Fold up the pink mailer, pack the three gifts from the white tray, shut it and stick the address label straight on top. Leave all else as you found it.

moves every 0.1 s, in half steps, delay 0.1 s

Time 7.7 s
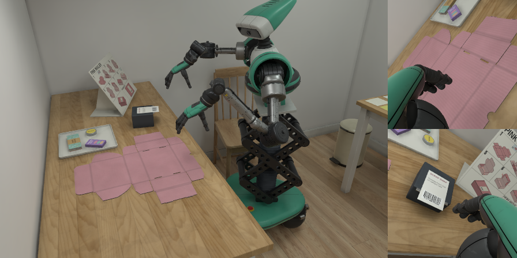C529 R476646632500600499400500503096t515488623i521606624m504606625r487607622l472604602e516621713 L496659536500600500600500498096t515512623i521394624m504394625r487393622l472396602e582667534

hold
B500502501
B500508505
B501516509
B501524514
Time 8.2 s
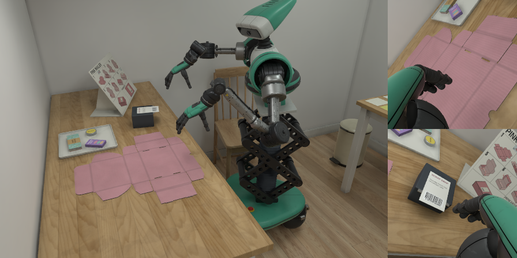C529 R476646629500600499400500503096t515488623i521606624m504606625r487607622l472604602e516621711 L497658534500600500600500499096t515512623i521394624m504394625r487393622l472396602e582667533

B502532519
B502540524
B502546527
B501551530
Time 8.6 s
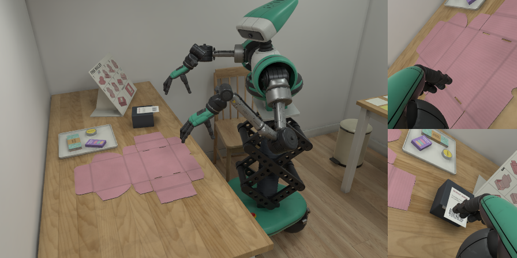C529 R476646608500600499400500497096t515488623i521606624m504606625r487607622l472604602e512621695 L502658514500600500600500504096t515512623i521394624m504394625r487393622l472396602e587667520

B502556533
B502560536
B502563537
B501564538
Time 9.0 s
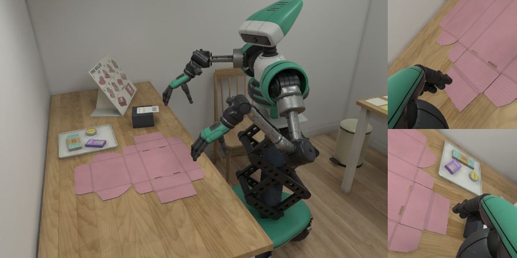C529 R479646574500600499401500488096t515488623i521606624m504606625r487607622l472604602e507621665 L514658482500600500599500514096t515512623i521394624m504394625r487393622l472396602e597667497

B502564538
B501563537
B502561536
B502558534
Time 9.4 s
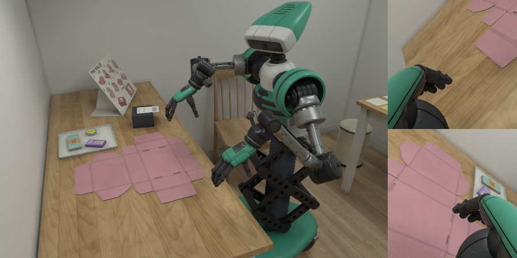C529 R487646536500600500403500477096t515488623i521606624m504606625r487607622l472604602e504621629 L530659448500600500597500524096t515512623i521394624m504394625r487393622l472396602e612667472

B502554532
B501549529
B501543525
B502535521
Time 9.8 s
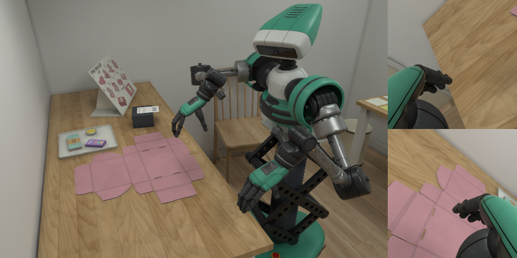C529 R496646505500600500405500469096t515488623i521606624m504606625r487607622l472604602e505621598 L547659422500600500595500532096t515512623i521394624m504394625r487393622l472396602e627668452

B502528516
B501520512
B500512507
hold
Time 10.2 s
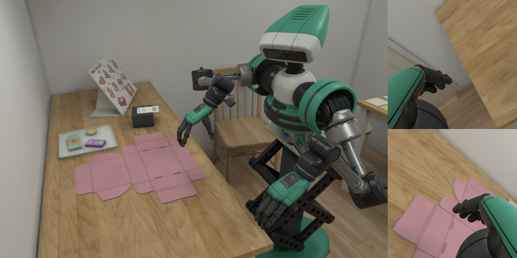C529 R501646490500600500406500465096t515488623i521606624m504606625r487607622l472604602e507621582 L556659409500600501593500536096t515512623i521394624m504394625r487393622l472396602e635668442

L500496506
hold
R499500502
hold
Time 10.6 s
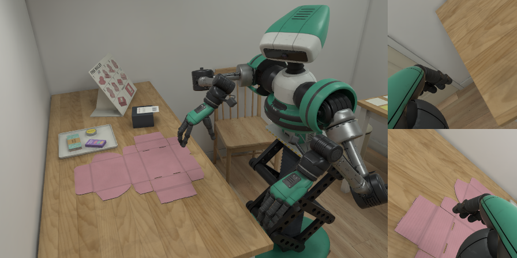C529 R501646490500600499406500465096t515488623i521606624m504606625r487607622l472604602e507621580 L556658409500600500593500537096t515512623i521394624m504394625r487393622l472396602e636668441

hold
hold
hold
hold
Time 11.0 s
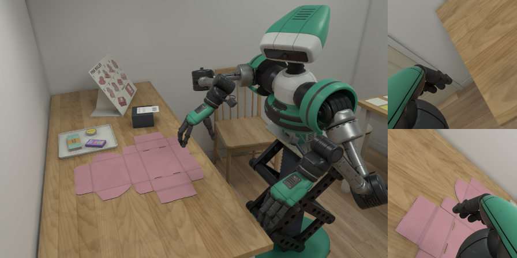C529 R501646490500600499406500465096t515488623i521606624m504606625r487607622l472604602e507621580 L557659409500600500593500537096t515512623i521394624m504394625r487393622l472396602e636668441

hold
hold
R502488501e502466507 L502488501e500490500
R502470501e507426514 L502470501e502472501
R500450503499500502500e514398517 L502452501499500502500e504454501
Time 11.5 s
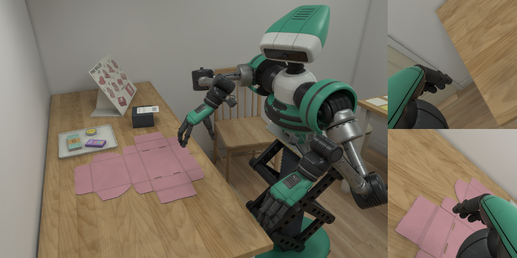C529 R501646490500600500407500464096t515488623i521606624m504606625r487607622l472604602e507619580 L557658409500600500593500537096t515512623i521394624m504394625r487393622l472396602e636667441

R503446503e517400514 L502446501e504446501
R502452501e517410511 L502452501e504448501
R497464500e515426507 L498464499e505454504
R496486499501500498500e510450506 L497486500501500498500e505474504
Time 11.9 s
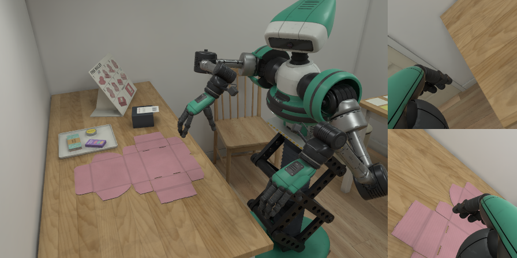C529 R502635490499600499407499464096t515488623i521606624m504606625r487607622l472604602e510599583 L557648409499600500593501537096t515512623i521394624m504394625r487393622l472396602e637657441

R497498500e505476504 L497498500
hold
hold
hold
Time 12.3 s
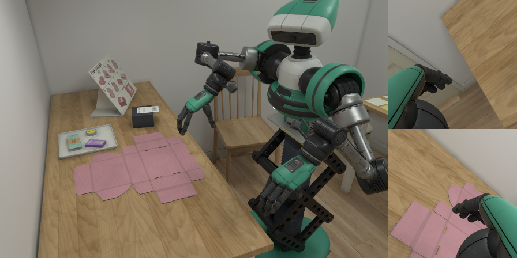C529 R501634490500600500407500464096t515488623i521606624m504606625r487607622l472604602e512593584 L556646409500600500593500537096t515512623i521394624m504394625r487393622l472396602e638653441

hold
hold
R504502498497502497500
R512506492492502491500
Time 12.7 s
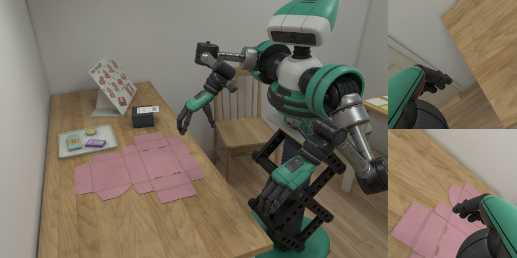C529 R501633490500600500407500464096t515488623i521606624m504606625r487607622l472604602e512593584 L557646409500600500593500537096t515512623i521394624m504394625r487393622l472396602e637654441

R524514484486504483500
R536518478479506472500e495520509
R549520473471508463500e494528510
R560518466466512453500e493536515
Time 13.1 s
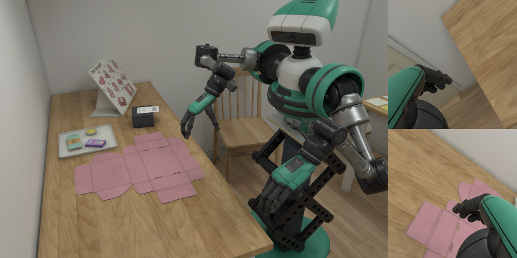C529 R506636487511599490406507466096t515488623i521606624m504606625r487607622l472604602e511596585 L556646409500600500593500537096t515512623i521394624m504394625r487393622l472396602e637654441

R572516461461516444500e493544518
R580506460457522433500e495550519
R585492461456526419500e495556525
R586476463455532407500e498564527
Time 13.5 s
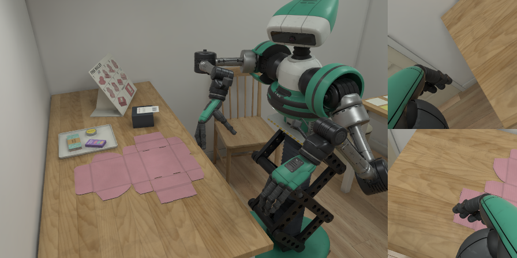C529 R521638478543583463410534471096t515488623i521606624m504606625r487607622l472604602e510604587 L556646409500600500593500537096t515512623i521394624m504394625r487393622l472396602e637654441

R580458468457536396500e501570530
R569440474459540384500e506572534
R548424483463544373500e509576539
R521408491466544360500e515578538
